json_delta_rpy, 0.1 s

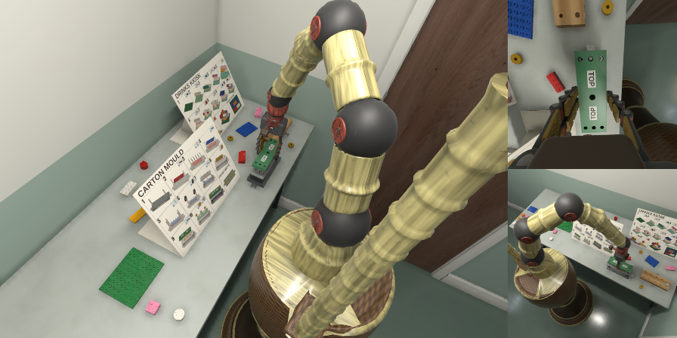R 413 -352 120, 0 0 -100, -99 -16 0, 58. Base. Camera 41 442 993, 31 -58 -75, -81 -58 11

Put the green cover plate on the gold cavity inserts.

{"arm": {"position": {"x": 0.0, "y": -0.5, "z": -4.8}, "grip": 0.36}}
